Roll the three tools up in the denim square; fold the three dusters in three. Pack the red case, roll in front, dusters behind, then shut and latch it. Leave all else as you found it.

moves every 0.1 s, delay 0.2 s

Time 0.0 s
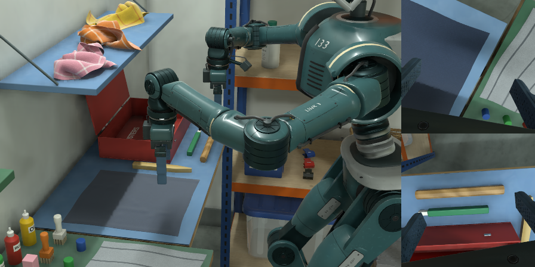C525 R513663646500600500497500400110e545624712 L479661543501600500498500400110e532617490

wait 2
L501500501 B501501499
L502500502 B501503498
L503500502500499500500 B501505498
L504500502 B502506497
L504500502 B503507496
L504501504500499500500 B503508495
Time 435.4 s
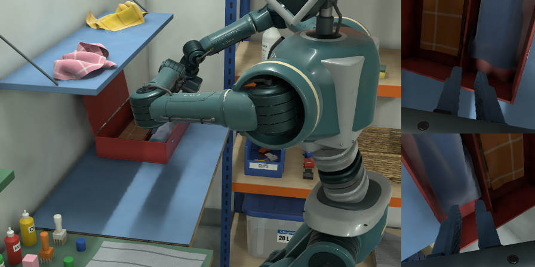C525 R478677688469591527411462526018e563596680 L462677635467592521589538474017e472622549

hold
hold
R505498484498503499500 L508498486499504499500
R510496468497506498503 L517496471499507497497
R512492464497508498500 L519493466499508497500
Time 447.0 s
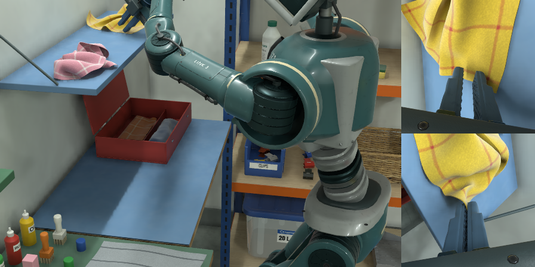C525 R465595697433572519431431521002e573576678 L446602651441571538563570467013e480594561

L516504490499493498500e499493497
L516504491499493498500e501493499
L516504491499493499500e501493498
L516504491499493499500e502493500
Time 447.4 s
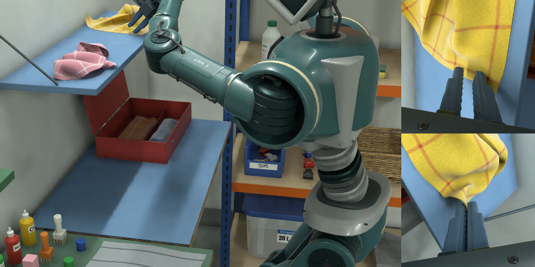C525 R465594696433572519431431521002e573576678 L452602647438571533565570472013e480592561

L514504492499493498500e503492500
L509504495
hold
hold
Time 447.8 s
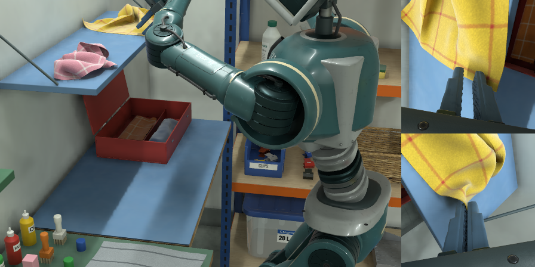C525 R465595696433572519431431521002e573576678 L459602644435571526568570479013e480588560

hold
L502504499
L504504499
L504504499
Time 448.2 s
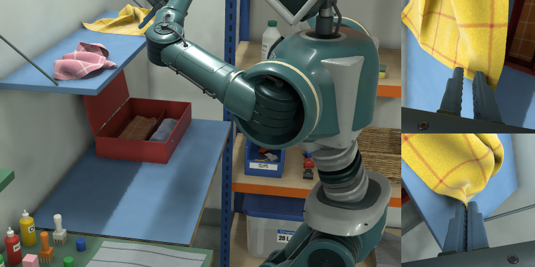C525 R465595697433572519431431521002e573576678 L460602643435571525569570480013e480588560

L504503499500500499503e499497498
L503497499
L503491499499500499512
L507490498499500501500
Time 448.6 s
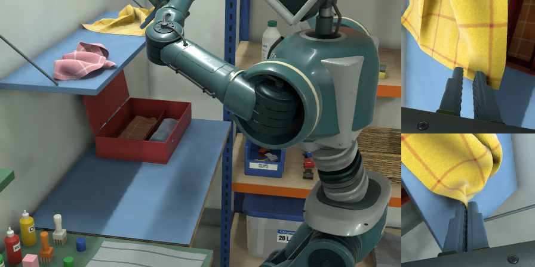C525 R465595696433572519431431521002e573576678 L461602643435571525569570480016e480587560

L512493496500500502511e502491499
L513496495500500502500e501488496
L512499495500500502509e501487495
L509506497500500502500
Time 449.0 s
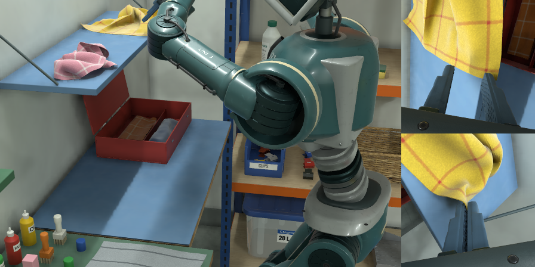C525 R465595697433572519431431521002e573576678 L465599642434570525567571479036e481584560

L504512499500500502506
L501516500500501502500
L500515500500501502500
L495510501
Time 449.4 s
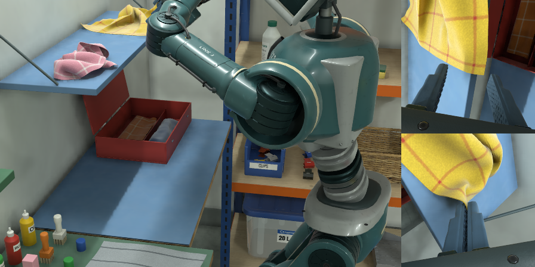C525 R465595697433572519431431521002e573576678 L468602640431568525565573479050e481582558

L489505503
L486502504
L488501504500500500492
L493498503
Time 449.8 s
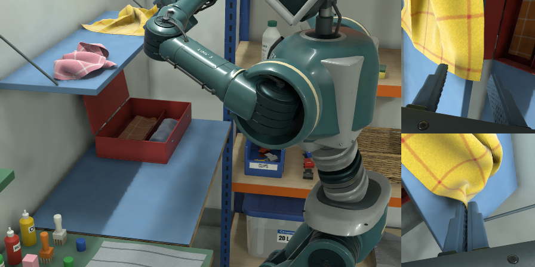C525 R465595697433572519431431521002e573576678 L465606641430567525564574479050e480584558

L499495501500500500488
L502492500
L501490499
L501493499
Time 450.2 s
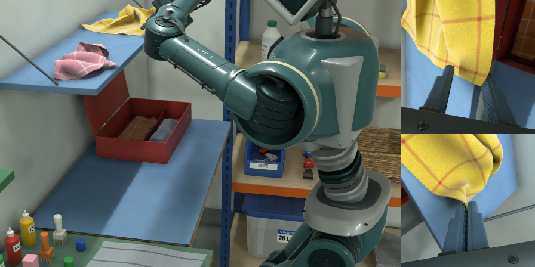C525 R465595697433572519431431521002e573576678 L463605642430567525564574479034e480584558

hold
hold
hold
L499500501500500500493
L499500501500500500486
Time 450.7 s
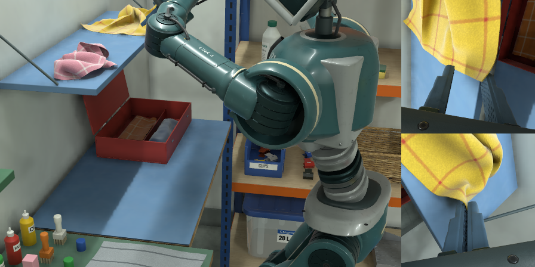C525 R465595697433572519431431521002e573576678 L463602642430567525564574479034e480582558

L499500501
L499499501
hold
hold
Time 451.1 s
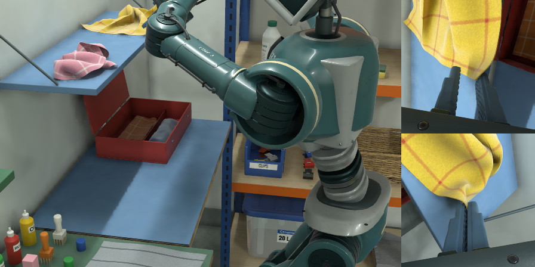C525 R465595697433572519431431521002e573576678 L463602642430567525564574479020e481582558

hold
L500500500500500500480
hold
hold
hold
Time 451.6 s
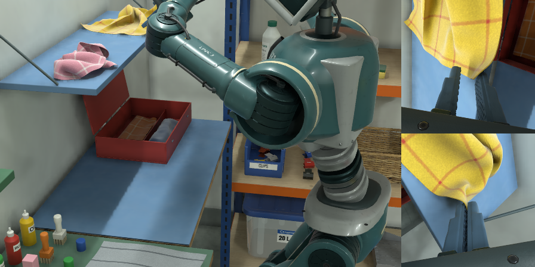C525 R465595697433572519431431521002e573576678 L462602642430567525564574479015e481582558

hold
hold
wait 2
B499499504
B493496517
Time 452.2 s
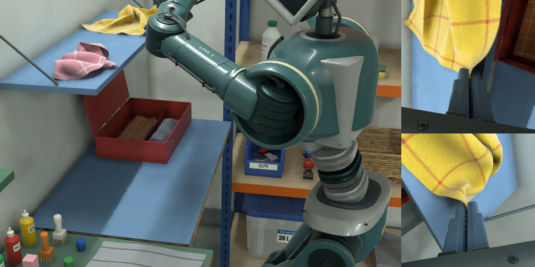C525 R465595697433572519431431521002e573576678 L462602642430567525564574479002e481582558

B486491535
B479487550
R501499499501500500500 B475485559
B474484563
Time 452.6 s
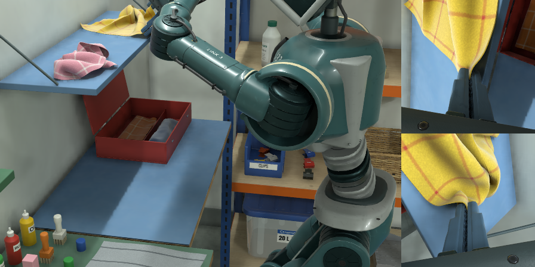C525 R460595688432572514430431516002e570576678 L461602634429567520565574484002e484582553

B475484561
B478486554
B483489541
B491494524
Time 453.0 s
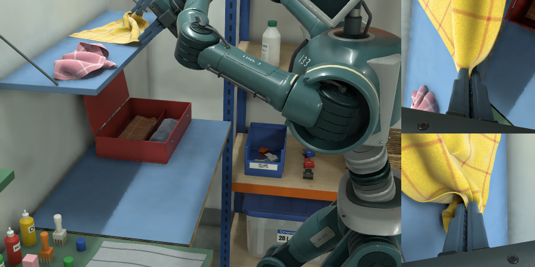C525 R450595665431572502428431502002e560576676 L461602612426567506567574496002e499582538

hold
hold
hold
hold
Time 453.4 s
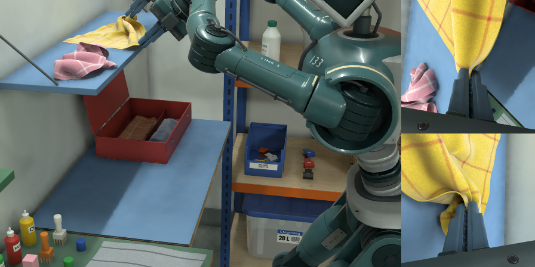C525 R447595658431572497428431497002e555576674 L462602606426567502567574500002e506582531

hold
hold
R513498498500502498500 L504496493500501498500
R527496495500504496500 L508491486499502496500
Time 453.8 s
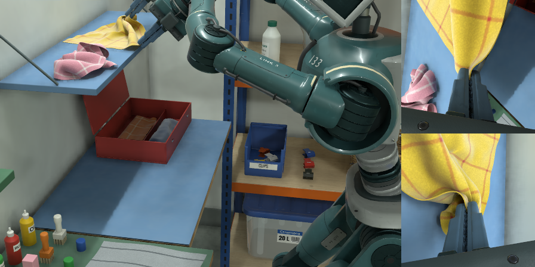C525 R447595658431572497428431497002e555576675 L461602606426567502567574500002e506582532

R533495492500505496500 L510489482499503496500
R533498492500505495500 L510492482499503496500
R531500493500505494500 L510495483499502495500e497493482
R531501492500505495500 L512497482499502494500e499488480
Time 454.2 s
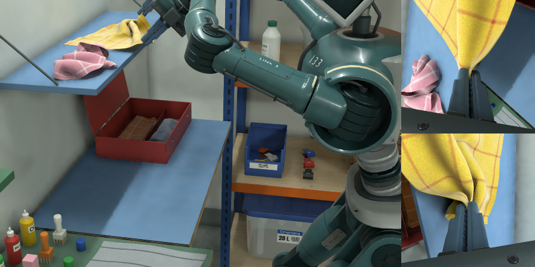C525 R460593655435576502424435503002e563574678 L466598599430571504571570496002e504580524

R532501489500504495500 L514498481499503494500e500487477
R532502487499504495500 L515500480499503493500e500488476
R531504483499504495500 L516501479499503493500e501487476
R531505481499503494500 L517501479499503493500e502488475
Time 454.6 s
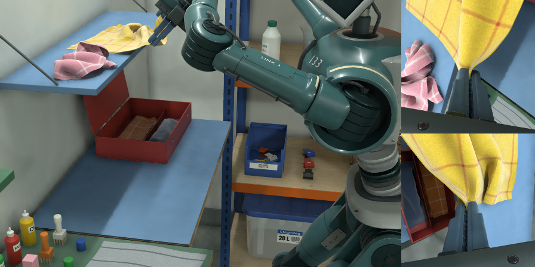C525 R472593651440580506421439507002e568574680 L471597592435576506576565493002e503576517

R530505479499503494500 L518501478499503493500e502490476
R529506478499503495500 L519500478499503492500e504489476
R526507478500504495500 L518501479499503492500e503493477
R524507479500503495500 L517501479499503493500e501498479
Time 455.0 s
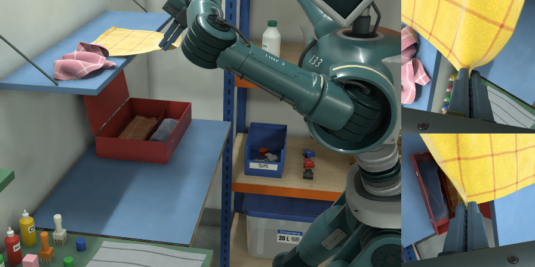C525 R486595643446584508417446512002e572572681 L479597582444582508581557488002e504571507

R521509480499502493500 L517503478498502492500e503497480
R520510480498501491500 L517506479498501491500e505494480
R519511480498500490500 L517510479498500490500e503499481
R518512480498500491500 L517513479498500490500
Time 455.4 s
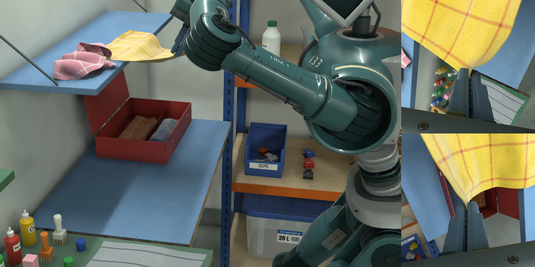C525 R496599633454588509413453516002e573570680 L487598573454588508587547484002e506569497

R515515480498500491500 L516515479498500491500
R514516481498500491500 L515517479498500491500
R513517481498500491500e491494493 L514519480498500490500
R513518481498500490500 L513519480498500490500
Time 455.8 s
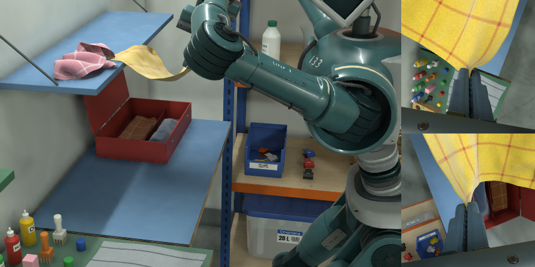C525 R504605625467594507408466517002e570568677 L494604563466594506592534483002e506570488

R512519481498500489500 L511520481498500489500
R510521482497500488500 L510522481497500488500
R509524483497500488500 L509524482497500488500
R509526483497500488500 L509526482497500488500
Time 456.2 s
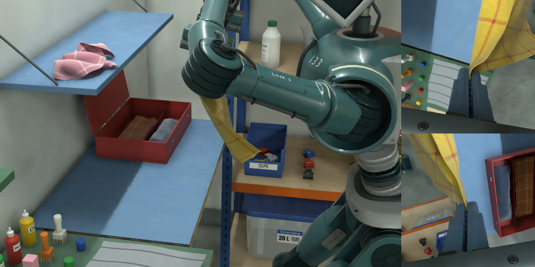C525 R509613616482598504403481518002e565566674 L499613555482598504597519482002e505576481

R509528483498500488500 L509528482498500487500
R508530483498500487500e480506490 L508530482498500487500
R507532483497500487500e479508490 L506532483497500488500
R506531485497500489500 L505531485497500489500
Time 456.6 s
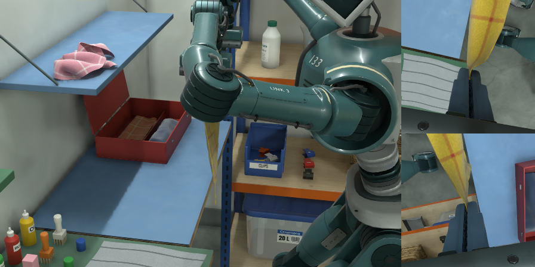C525 R513625609500600501402500518002e556568671 L504625547501600500598499482002e505584474

R503518492498500494500 L503519491499500493500
R501506497
R500500500500500500500
hold
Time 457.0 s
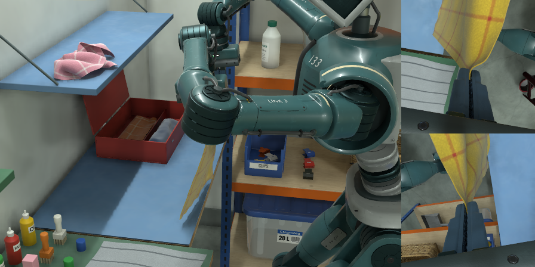C525 R515635603513599497403514518002e549572667 L505635541514599498597486482002e505593469

hold
hold
hold
hold
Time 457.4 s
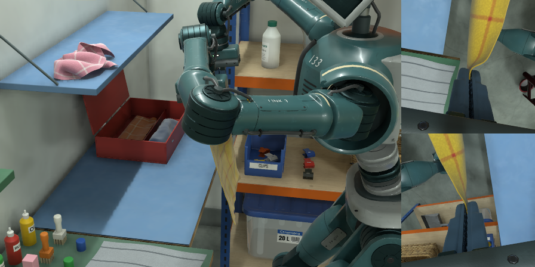C525 R515635604513599497403514518002e549572667 L505635542514599498597486482002e505593469

hold
hold
R500515500500500498500 L500516500499500498500
R500530500499500496500 L499531500499500497500
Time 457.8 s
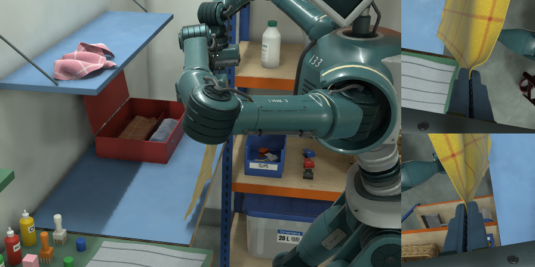C525 R515635604513599498403514518002e549572667 L505635542514599498597486482002e505593469

R498536501499500496500 L498537499499500496500
R497534502499500497500 L498534499499500496500e499513498
R497532501499500497500e490513497 L497532500499500497500e499512500
R496531501499500496500 L496531501500500497500
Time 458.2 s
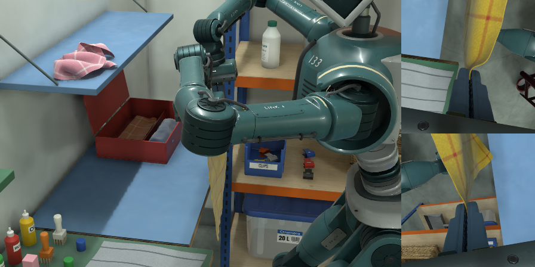C525 R514648604518598497403519518002e545577667 L505648541519598496597481482002e504598469

R494529501499500496500 L495529500500500497500
R494528502499500497500 L495528500499500496500
R494526502500500497500 L494526501499500496500
R492524502500500497500 L493524501499500497500
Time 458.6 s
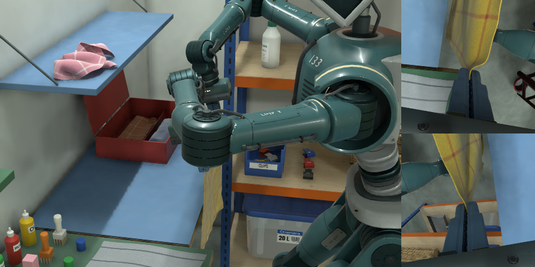C525 R512661604524597495405524518002e541584665 L503661542523597496595476482002e503604470

R490522502 L491523501
R488521502 L488522502
R484520503 L484520503
R480520504 L481519504
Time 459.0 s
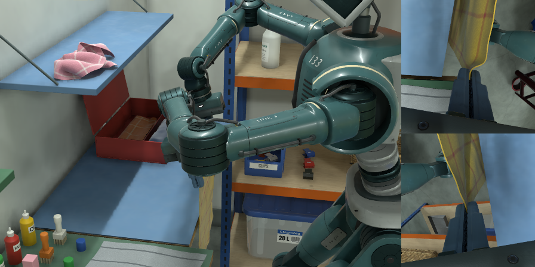C525 R509672605527596495406528518002e536591663 L500672542527596495594472483002e502610472

R478519504 L478519504
R476518504499500500500 L476518504
R474516505e490510487 L474517505
R473515505e489511485 L472515505
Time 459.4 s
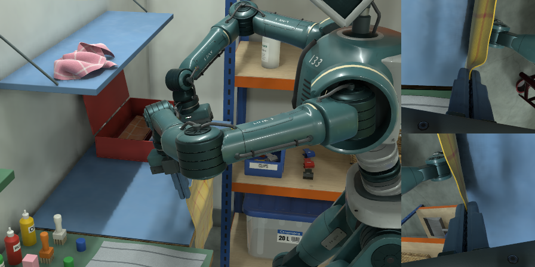C525 R500680607527596495406528518002e532597660 L491680544528596495594472483002e501614476

R472514505 L472513505
R472513505501500501500 L472512505500500501500
R470512505501500504500 L470512506501500504500
R467512506501500508500 L467512506502500508500
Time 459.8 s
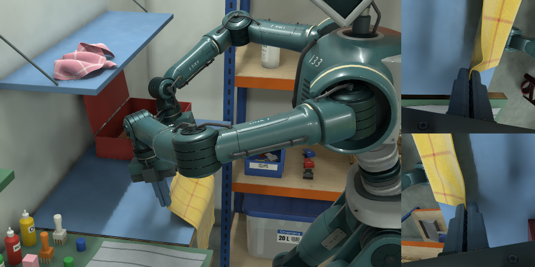C525 R488687609528596495406528518002e528603653 L479687546528596495594472483002e499618484

R466511507502500510500 L465511507502500510500
R465510507502500510500 L465509507502500510500
R466508506502500509500 L466507506501500509500
R469505505502500509500 L469505506501500509500
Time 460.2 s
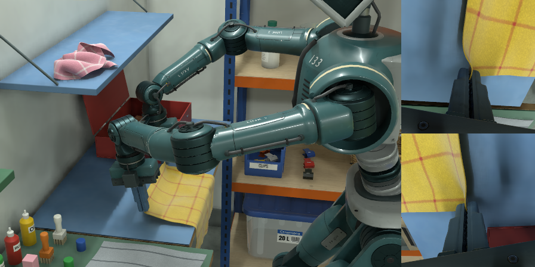C525 R473692612517599497403517518002e525608647 L464692549517599497597483482002e498620491

R474503505501500508500 L475503505502500508500
R479502504501500506500 L479501504502500506500
R483500503501500505500 L483500503501500505500
R486500503501500505500 L486500503500500505500
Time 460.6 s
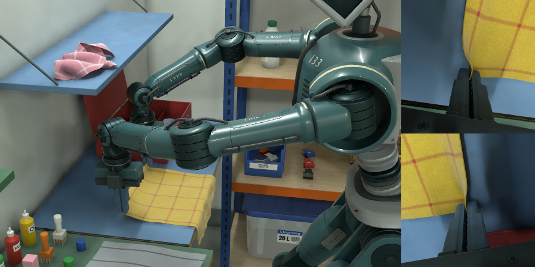C525 R460694614505600499402505518002e522612640 L451694551505600500598495482002e498621498

R492500501 L492500502
hold
R500500500
hold
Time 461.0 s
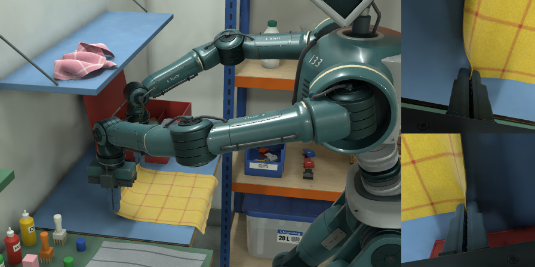C525 R456694615500600500402500518002e522613638 L447694552501600499598499482002e497621500

hold
hold
hold
hold
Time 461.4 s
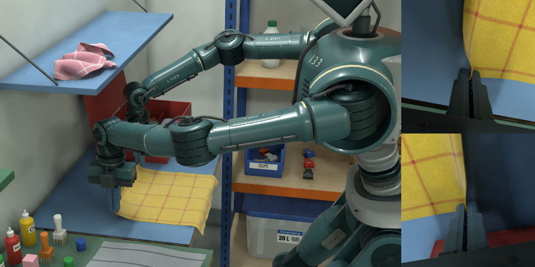C525 R456694615500600500402500518002e522613638 L447694552501600499598499482002e497621500

hold
R497500501500500501500 L496500500501500501500
R495500501 L492500501
R495500500501500501500 L492500502500500501500
R497500501501500502500 L495500501500500502500
L498499500
R500497500500500503500 L500497500500500503500
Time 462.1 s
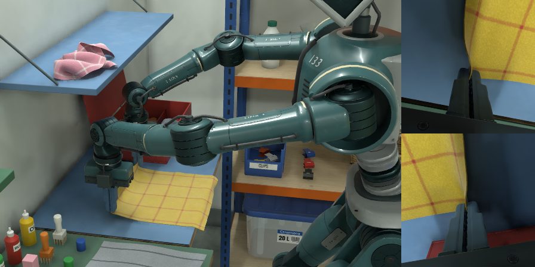C525 R454694615499600500402499518002e521613637 L444694552500600500598500482002e497621502

R502491499501500506500 L502491500501500506500
R506484499502500508500 L506485499502500508500
R511480499502500508500 L511482498502500508500
R515482498501500508500e510470520 L514484497502500509500
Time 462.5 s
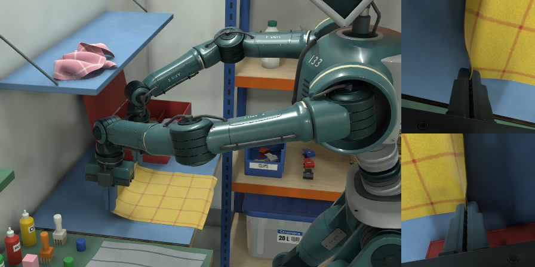C525 R454693615494600501402494518002e522610641 L444693553494600501598506482002e497620499

R517490497502500510500e510474518 L517490496502500510500e502488473
R519496497502500511500 L518496496502500511500
R522500497502500510500e511489517 L520500497502500511500
R524500496502500510500e511495517 L521500497502500511500
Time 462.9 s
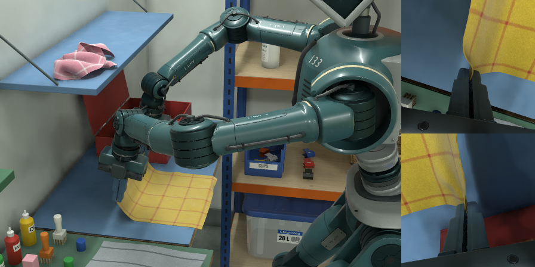C525 R460686614480598504404479518002e526598650 L450686551479598504596521483002e498614486

R523500495502500511500e510502516 L521500496502500511500
R522500495502500511500e511505517 L521500496502500511500
R520501496502500510500e509507514 L519501496502500510500
R518503496501500509500e506505509 L518504497502500509500
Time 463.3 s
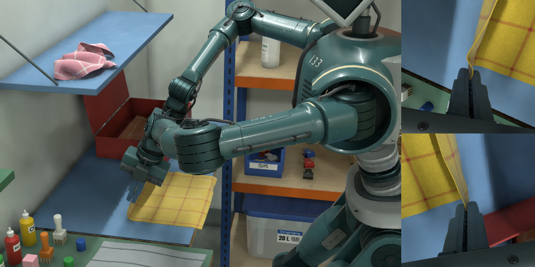C525 R470685612464593507409463516002e531596658 L459686550462592506591538484002e501613477

R517506497501500508500e503507505 L516507497502500508500
R517510497502500508500 L516510497502501508500
R517513497502500508500 L515512497501500508500
R517515497502500508500 L514514497501500508500
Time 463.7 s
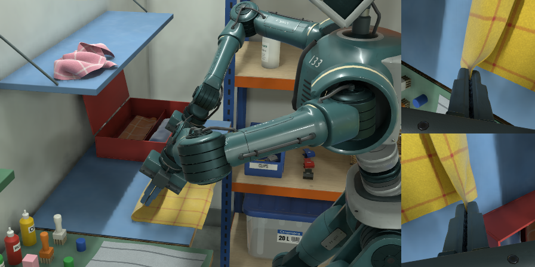C525 R479687611451587509415450516002e534599662 L467687548449586509584551485002e503615473

R515517497502500509500 L513516498502500509500
R513517497501500508500 L512516497502500508500
R508510498500500505500 L508510499501500505500
hold
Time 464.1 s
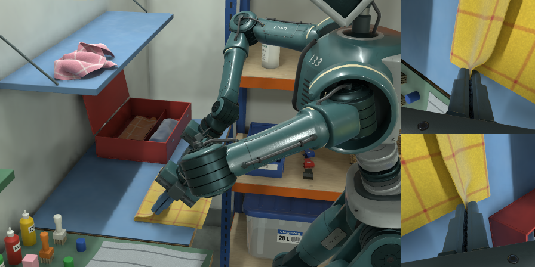C525 R487694609439579511423438514002e534609663 L474694547438577511576563486002e505624471

hold
hold
R500500500
L500500500
hold
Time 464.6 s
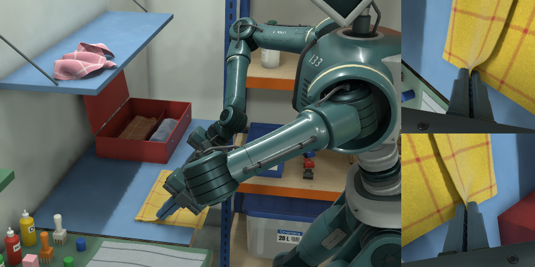C525 R488696609437577511424436514002e535610663 L475696547436576512574565487002e505625471

hold
L501499500
R501499500500500500519 L501499500500500500519
R504497499501500501500 L504497499
R507494498501500502517 L508495498500500501518
R512493497500500502500 L513493497
R515492497500500502509e500497500 L517492497500500501509
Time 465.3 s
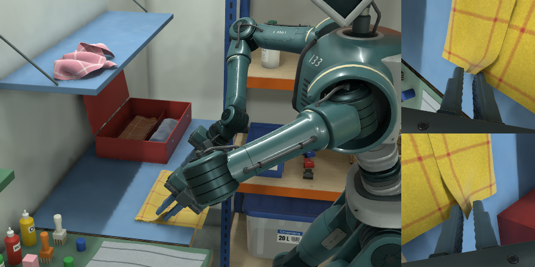C525 R489695609436576512425435513019e535610663 L477695547436576512574566487017e505625471

R519493496 L521493496
R521494495500500500509 L524495495500500500509e501500498
R522496495 L526496495500500499500e500499500
R522498496500501499512 L526497495500500499512e496493504
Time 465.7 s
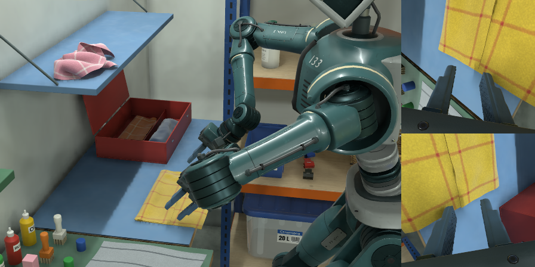C525 R498691607435575512426434513040e535610664 L486691545435575512574566487039e506625469

R521502495500500498500 L524502496500500498500e491486512
R520507495500500498514 L520507496499500498514e488482519
R516512497 L515511496e487481525
R511514498500500499505 L511514497500500499505e488482528
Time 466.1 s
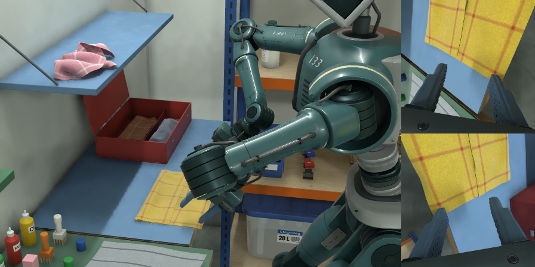C525 R506691605436576512425435514056e535611663 L496691543436576512575565487056e504622471

R506516499e494506492 L506516499e490484529
R501518499500500500503e487495483 L502517500500500499503e490486532
R499516499e484490479 L499516500e493489529
R498512501e487490482 L498512500e496492522
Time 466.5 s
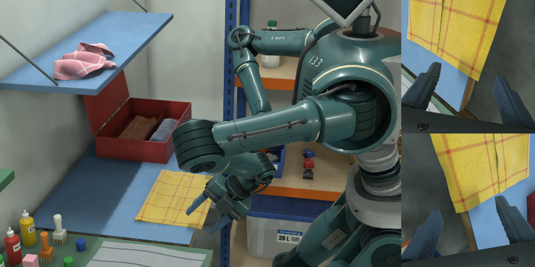C525 R510698604437577512425436514068e533615661 L500698542437576512575564486068e499614483

R494507502e496496495 L495507501499500500500
R488502502e505503508 L490502501
R487501502e507504510 L487500502e500499491
R488500503500500500493e505502508 L488499502500500500493e502502487
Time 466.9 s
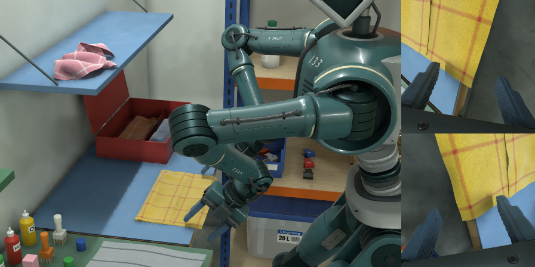C525 R508702605437576512425436514068e528613654 L498702542437577512575564486068e497611492

R492498501e503500505 L493499501e502504489
R497496501500500500490 L498496501500500500490e502504490
R501493500 L501494501e501501491
R502490500500500500493 L501491500500500500493e501498492
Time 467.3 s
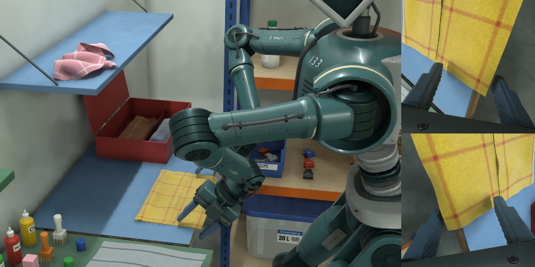C525 R504702605437577512425436514057e531614657 L494702543437577511575564486057e497611488

R502487500 L502488500e501496493
R502486499 L503487500e500493494
R502491499 L502491500e500495497
R501497500 Le500499499
